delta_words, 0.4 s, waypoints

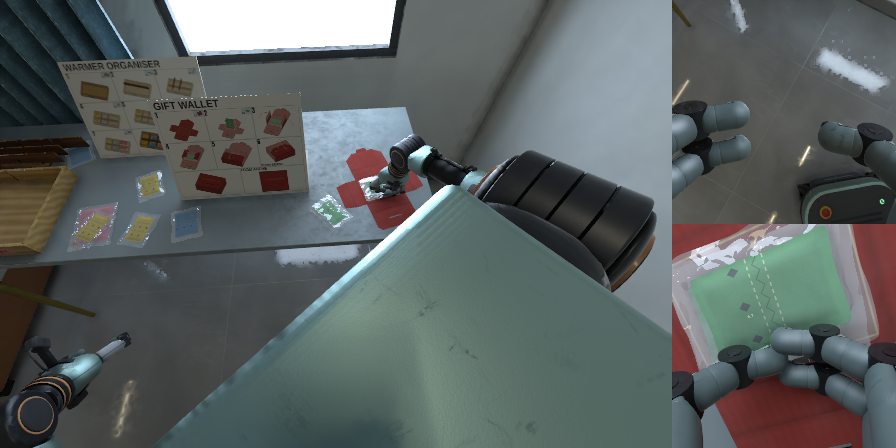R 160 756 561, -9 97 21, 100 9 3, 0, tips 0 -6 130, 12 1 131, -12 4 130. L -468 614 68, -29 82 49, 86 0 51, 40, tips 0 29 130, 12 -28 131, -12 -28 131. Base. Camera 1548, 0 87 50, 100 0 0

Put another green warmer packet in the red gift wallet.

R left 6 up 1 tipnear 2 tipleft 4 open 16t500487501i500517500m500514501 L right 0 tipaway 0 open 1t500500500i500500500m500500500 B500500500
